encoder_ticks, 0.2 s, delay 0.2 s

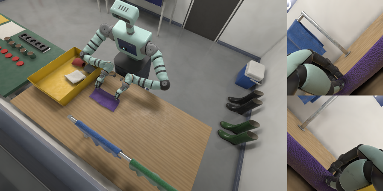R joints 60 34 -66 122 29 -122 125, 516 -45 858, 53 -3 -85, 84 -4 53, 0, tips 13 35 103, 18 48 105, 4 48 104. L joints 62 61 -72 131 21 -94 122, 525 150 856, 53 -4 -85, -84 5 -53, 1, tips 13 -36 102, 18 -50 105, 4 -50 104. Torso joints 177. Base. Camera 954 525 1832, -50 -17 -85, -47 88 10
2729,2431,1297,3436,2377,660,3466,0,13,35,103,18,48,105,4,48,104,2750,2744,1234,3540,2292,981,3431,1,13,-36,102,18,-50,105,4,-50,104,177,0,0,2048

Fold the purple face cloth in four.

2724,2434,1296,3441,2371,658,3469,0,15,46,98,17,38,101,4,45,103,2747,2738,1233,3541,2291,974,3433,0,14,-44,98,17,-41,101,4,-46,103,176,0,0,2048
